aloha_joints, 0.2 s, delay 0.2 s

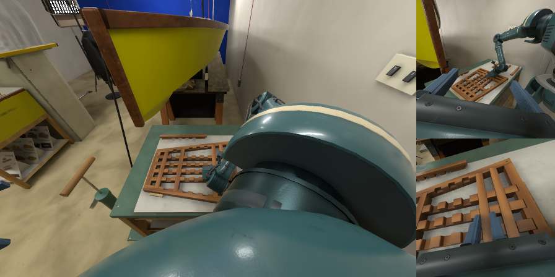R joints 58 66 -124 124 0 -93 -33, 297 -407 41, 47 -61 -64, -80 -60 0, 19. L joints 35 28 -18 89 -58 89 -77, 446 97 335, -25 -97 -7, -94 26 -21, 110. Torso joints 460. Base. Head -53 43. Camera 79 -66 613, 44 -58 -69, -80 -60 0
[0.618, 0.484, -0.316, 1.546, -1.016, 1.560, -1.351, 1.00, 1.012, 1.147, -2.173, 2.161, 0.008, -1.625, -0.578, 0.17, 0.460, 0.000, 0.000, 0.000, -0.926, 0.758]

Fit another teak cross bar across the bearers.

[0.618, 0.484, -0.316, 1.546, -1.017, 1.560, -1.351, 1.00, 1.012, 1.147, -2.173, 2.161, 0.008, -1.625, -0.578, 0.27, 0.460, 0.000, 0.000, 0.000, -0.925, 0.758]
